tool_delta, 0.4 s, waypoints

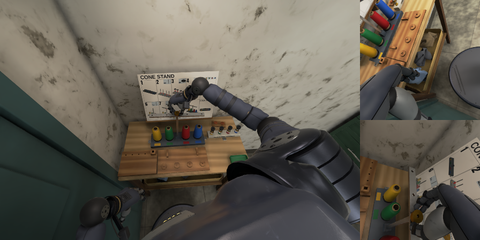R -18 547 477, 1 100 -1, -91 1 42, 26, tips 16 25 124, 24 66 126, 6 67 125, -10 40 66, -22 39 59. L -199 683 56, -14 96 -24, -58 -28 -77, 96, tips 15 12 123, 21 -106 124, 4 -106 125, -13 -107 122, -28 -104 102. Base. Head -33 52. Camera 824, 0 79 61, 100 0 0

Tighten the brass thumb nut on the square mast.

R500500500500500509495t500502500i500497500m500497499r500500500l500500500 L500500500 B500500500 E501500
